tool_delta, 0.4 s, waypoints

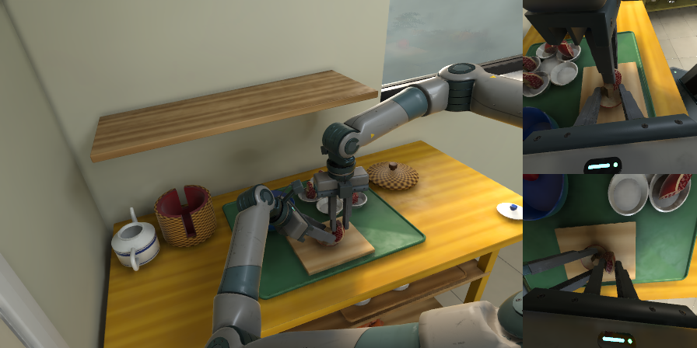R 152 622 692, 0 100 0, 99 0 11, 24. L 112 642 684, 67 69 28, 38 0 -92, 40. Base. Camera 697, -5 53 84, 99 10 0

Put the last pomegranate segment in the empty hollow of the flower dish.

R501500500500501496497 L501500499499499501501 B500500500
